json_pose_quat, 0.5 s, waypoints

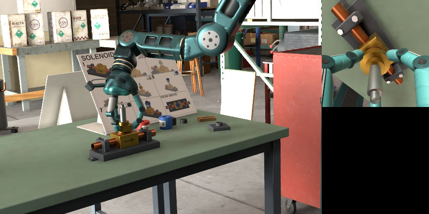R 508 148 84, 0 0 -100, 7 -100 0, 45, tips 0 -31 152, 26 15 152, -27 16 152. Base. Camera -461 1349 444, 56 -81 -20, -83 -56 -5
{"arm": {"position": [0.508, 0.148, 0.084], "rotation": [0.000, -0.999, -0.037, 0.001], "gripper": 0.045, "thumb": [0.000, -0.031, 0.152], "index": [0.026, 0.015, 0.152], "middle": [-0.027, 0.016, 0.152]}, "base": [0.000, 0.000, 0.000]}

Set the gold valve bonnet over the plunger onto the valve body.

{"arm": {"position": [0.508, 0.148, 0.083], "rotation": [0.000, -0.964, 0.266, 0.002], "gripper": 0.030, "thumb": [0.000, -0.017, 0.147], "index": [0.009, 0.005, 0.144], "middle": [-0.006, 0.009, 0.144]}}
